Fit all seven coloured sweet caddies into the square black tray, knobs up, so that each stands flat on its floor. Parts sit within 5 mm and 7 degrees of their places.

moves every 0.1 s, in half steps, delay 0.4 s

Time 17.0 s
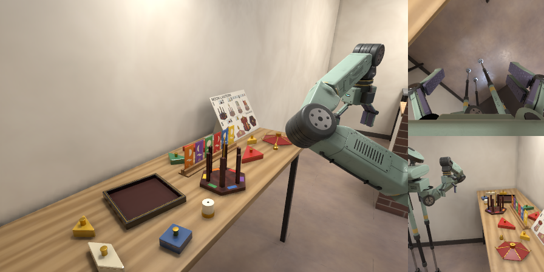C520 R632563446505600507597494522120e568545391

hold
B504499502
B514497508
B528494517
B540492524
B550490530
B556489533
B560488535
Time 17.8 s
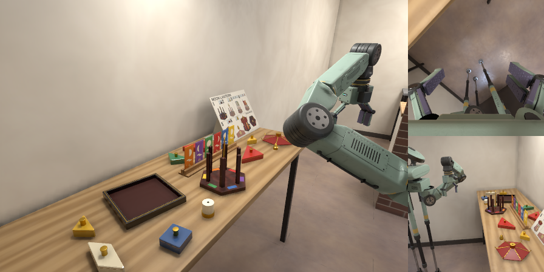C520 R629562448504600508597494523120e566544392

B558488534
B554489532
B545491527
B534493521
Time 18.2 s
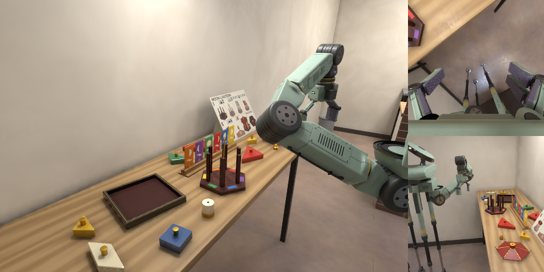C520 R605563462504600508594494532120e550545399

B521496513
B508499505
hold
hold
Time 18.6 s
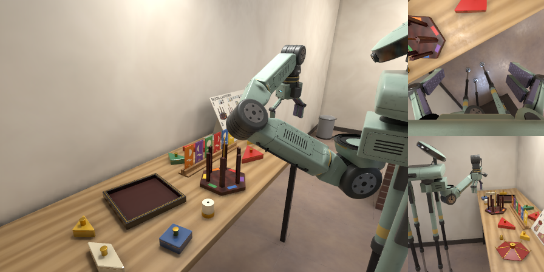C520 R580563474503600508591494541120e530545406

hold
hold
hold
hold
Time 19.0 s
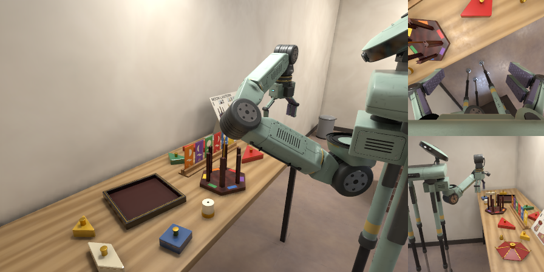C520 R577563475503600508590494542120e526545407

R495514514504504502460
R490528529510508503460
R487542543514510503460
R484552555518510505460
R480564567520512507460
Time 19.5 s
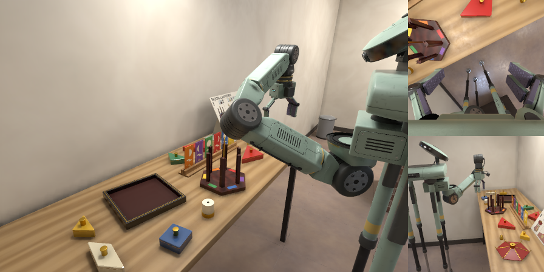C520 R577563475503600508590494542120e526545407

R479570575520512507460
R479576579520512507460
R477574577519512509460
R477574579519512509463e488554523
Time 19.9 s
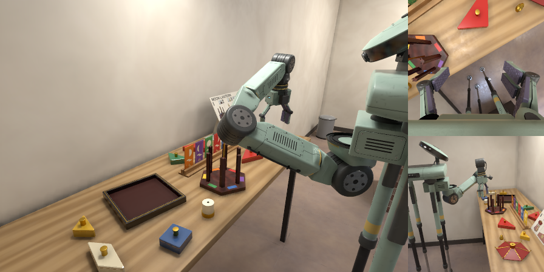C520 R574571484501598517593493535100e523551410

R477572579519510509500e489556521
R479562569519510509500
R484550557519512509500
R487536541515510509500
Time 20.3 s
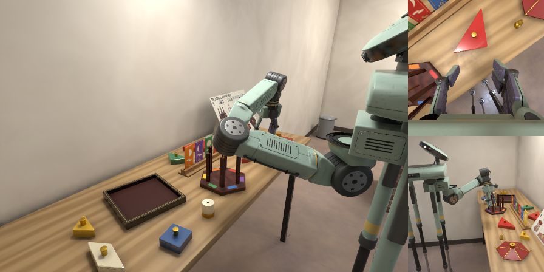C520 R569588501497595530597494526064e520561414

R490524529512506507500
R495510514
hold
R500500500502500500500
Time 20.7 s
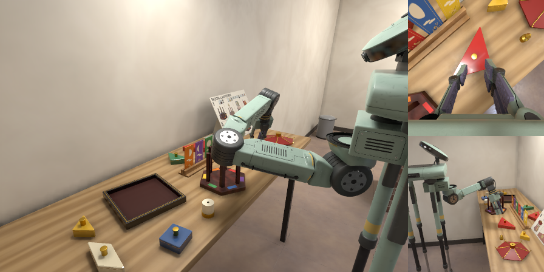C520 R565601516495590543599498517036e518571419

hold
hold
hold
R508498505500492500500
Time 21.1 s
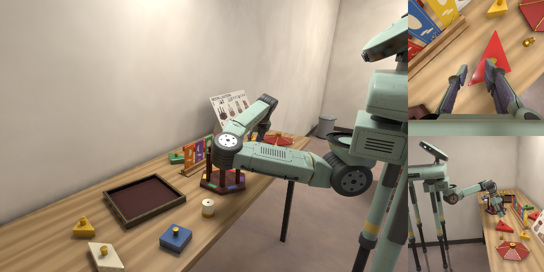C520 R564604520493588548599500514036e518574419

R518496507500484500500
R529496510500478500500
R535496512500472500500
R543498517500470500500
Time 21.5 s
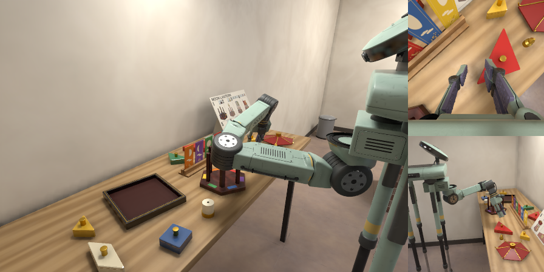C520 R564605520493587548599500514036e518574419

R547500519500468500500
R543504517500468502500
R535508512500472502500
R525508510500478500500
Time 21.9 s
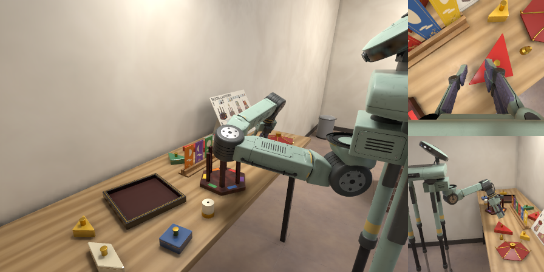C520 R570604522486587547595500530036e521569427

R516506507500484500500
R506504502500492500500
hold
hold
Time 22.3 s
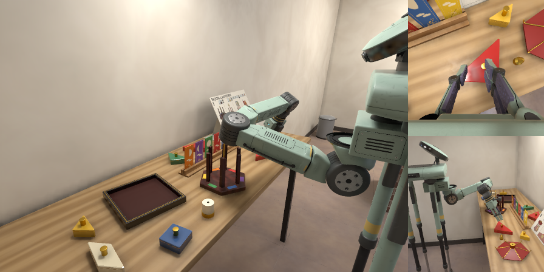C520 R579605526474587542586501551036e527562441

hold
hold
hold
R506506506500490498500
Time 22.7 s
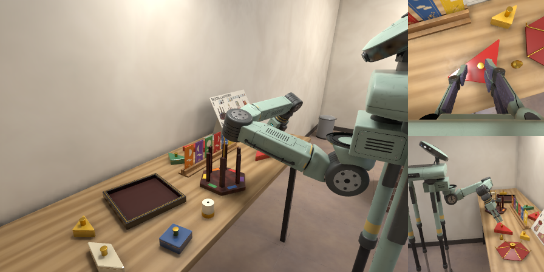C520 R581606526471587540582501558036e529560444

R509512511500480498492
R511520513500476500500
R509524513500478502500
R501528512502488500500
R493532512
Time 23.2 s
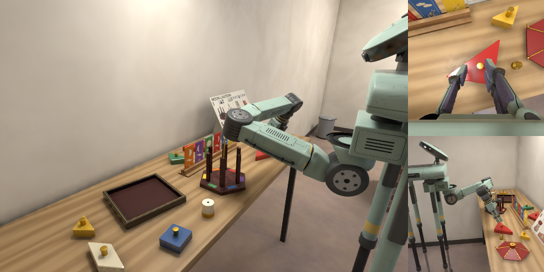C520 R582607527470587538579500562036e530560445

R491526507
R496514504500500500483
R498508502
hold
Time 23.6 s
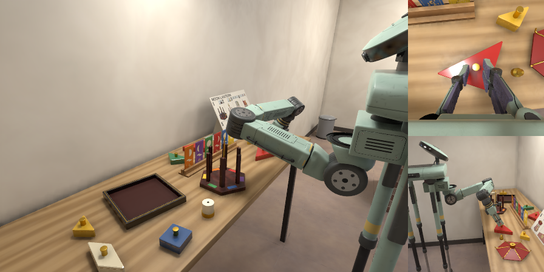C520 R583612530465587535570500571028e534561452

hold
R500500500
hold
R500500500500500500494
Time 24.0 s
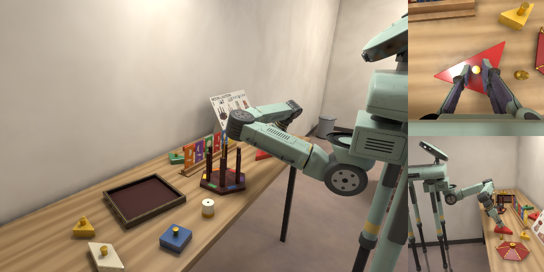C520 R582616531465587534570500571016e533563452

hold
hold
R500478500
R500454500e506486500
R500434500498496502500
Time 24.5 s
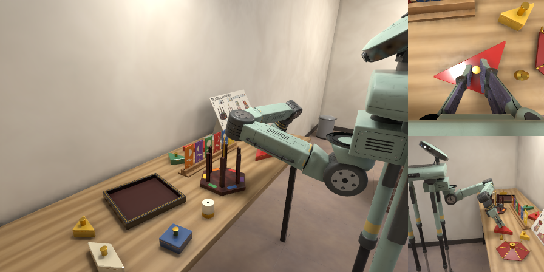C520 R582616531465587534570500571016e533563452

R500418500500494502500
R496398500500490500500
R486388495500488500500
R463400486500486500500
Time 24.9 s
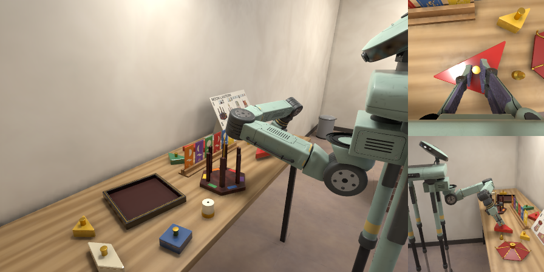C520 R582609531465587534570500572016e534560452

R435418476500486502500
R410446468500486502500e474490446
R396474463500484500500
R392494461500484500500
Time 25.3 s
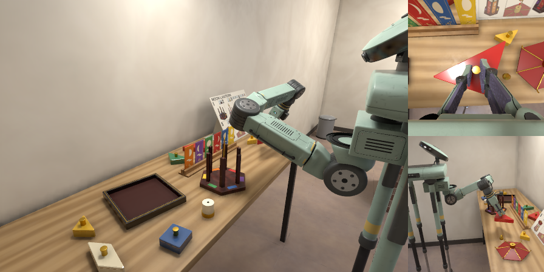C520 R580589531463588531565500576016e537551451

R390500459500484502500
R388502459500484502500
R388502459500484500500
R390502459500486500500
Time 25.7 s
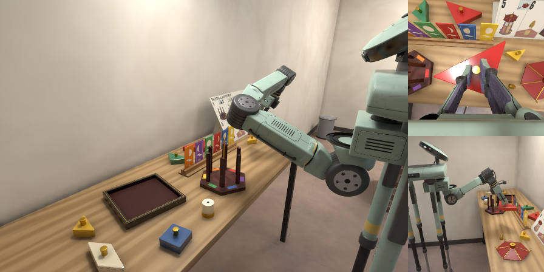C520 R562577524460588527556500583016e532548440

R390500461500486502500e482518445
R392500461500484502500
R392502459500484500500
R393502455500486500500
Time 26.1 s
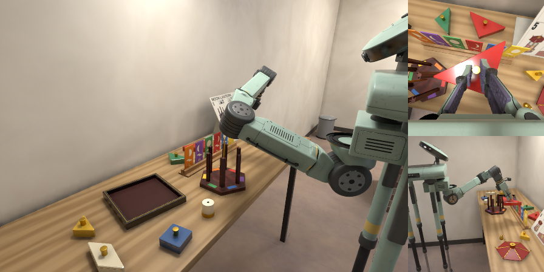C520 R538577515457588522546500589016e525551425

R395500449500486502500
R404500440500486502500
R410500432500484502500
R415500420500484502500e498514442
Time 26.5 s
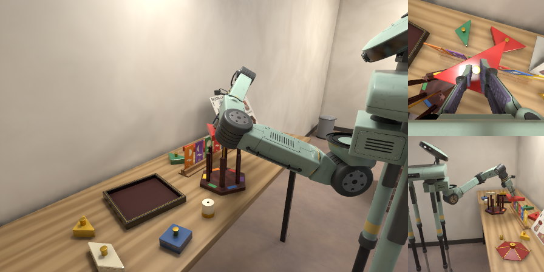C520 R513578507455588517536500593016e522554413

R423500415500486500500e500516440
R428500409500486500500e504512434
R430500405500484500500e506510438
R434500407500484502500
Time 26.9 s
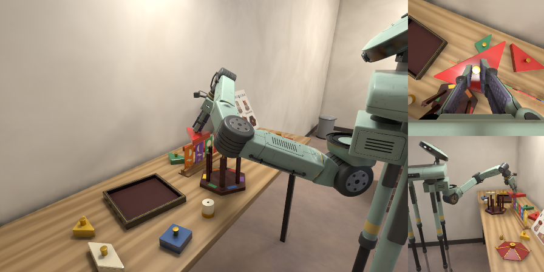C520 R491578493453587512525501597016e521556401

R430502405500484502500
R432502407500486500500
R432502403498484500500
R434500405500484500500
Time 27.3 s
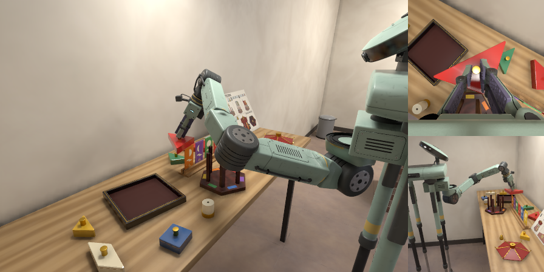C520 R475578474452587507514500599016e521559388

R432500407500486502500
R434508409500486502500
R436520412500484502500
R439544422500486500500e501530480
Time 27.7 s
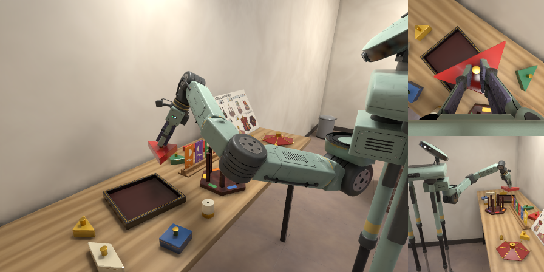C520 R459579453451587501502500600016e524561377

R446568432498486500500
R461578455500486502500
R476572474500488502500
R489556487500492500500
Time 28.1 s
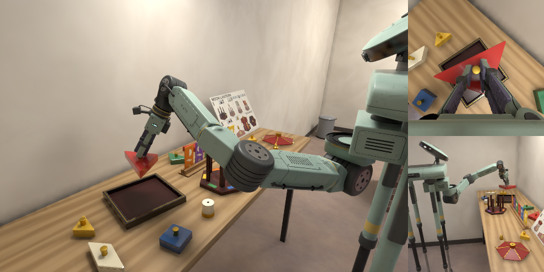C520 R444581432451587495491500600016e526562370

R494538496500494500500
R498518500
R500504502
hold
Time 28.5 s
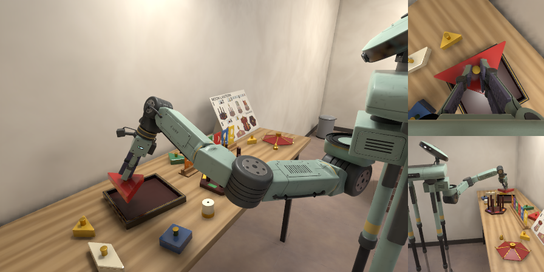C520 R435597421452587490481500598016e525571367

hold
hold
R498516502
R498532504
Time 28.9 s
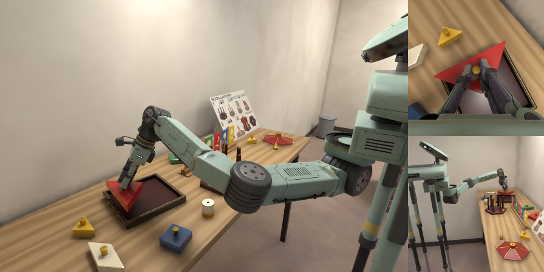C520 R434602421452587489478500598016e525574367

R498540502
R500536500
R500526500
R500516500
hold
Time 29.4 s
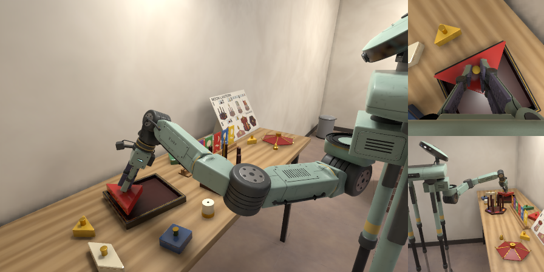C520 R433607421452587489478500598016e525575367

hold
hold
R500500500500500500510
hold
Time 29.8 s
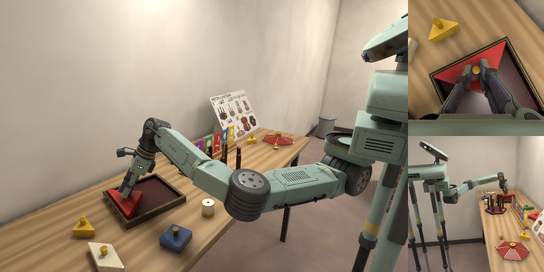C520 R433612421452587489478500598016e525579366

hold
hold
R500490502
R500470502
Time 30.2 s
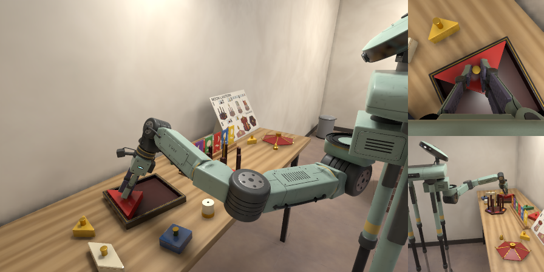C520 R433612421452587489478500598020e525579366

R502448500500500500510
R502432500
R507426516
R521430543
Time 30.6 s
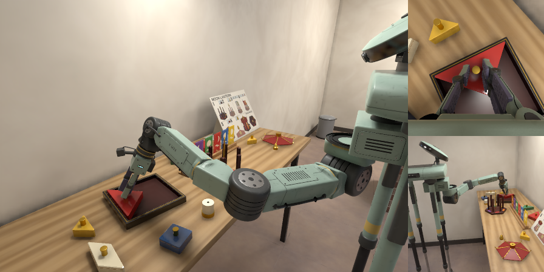C520 R433611421452587489478500598026e525578366

R536452569500502500500
R544480587500504498500
R546498597e485498545
R548502597500502498500e482498553
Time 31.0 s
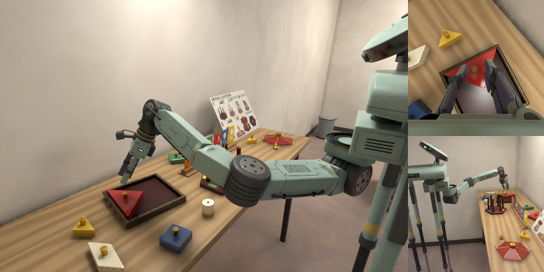C520 R434596424452587489478500598036e525571369

R550502597500504498500e484496555
R548502595e486496557
R548504597500504498500
R548504597e494480564
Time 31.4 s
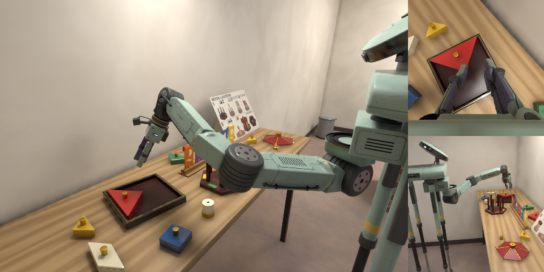C520 R444592443453588490480500598036e522567377

R548502595500502498500e500470562
R550500597
R550502597500504498500
R550504597
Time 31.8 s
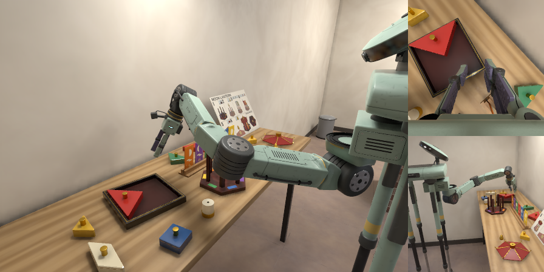C520 R455592465454588491483501599036e519566390

R548504597502504498500
R550502599
R548502595500504500500
R550502596500504500500
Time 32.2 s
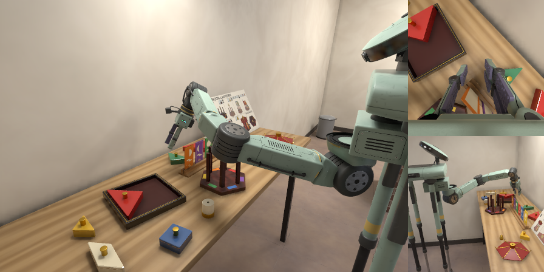C520 R466593486454589492485501599036e519561405

R550502597502504498500
R548502597
R548502597500504500500
R550500597500504500500
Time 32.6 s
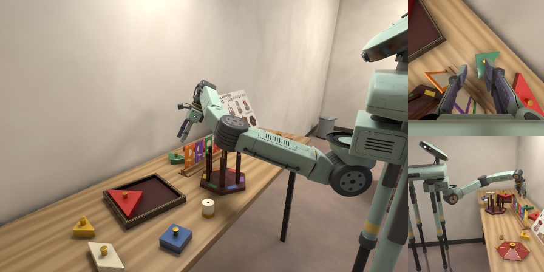C520 R477593508455589493487501599036e522560424

R548504595502504500500
R548512597502504500500
R541528583
R532546560502504500500
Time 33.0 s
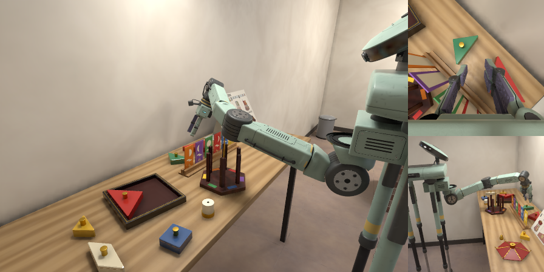C520 R488594529456590494489501599036e529560444

R517552539502504498500
R507542520
R505526512500502500500
hold
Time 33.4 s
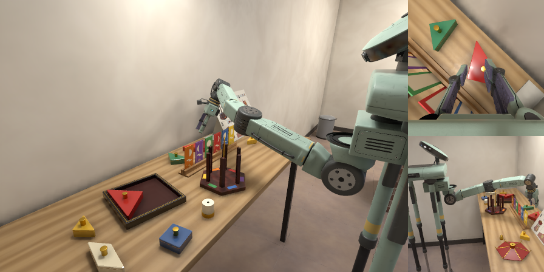C520 R498598549457590495491501600036e543562464

R500502500
hold
R500500500
R496508500500500500492
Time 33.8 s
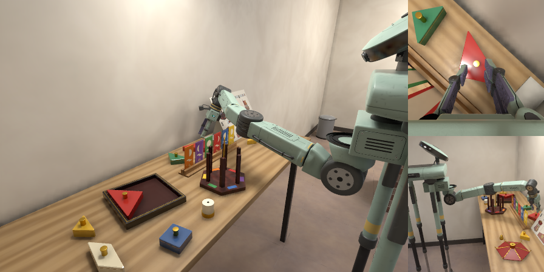C520 R500606553457590496493501600036e546567468

R488524499502500500500
R482536497
R482538497
R488530499
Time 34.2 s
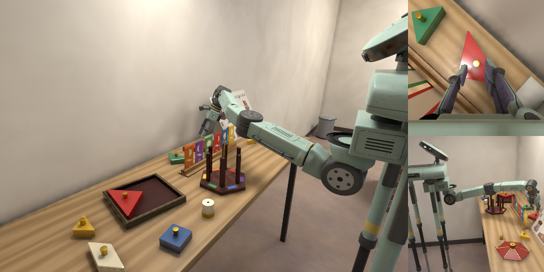C520 R500606553457590496493501600036e545567468

R494520500
R496512500500500500484
hold
R500502500
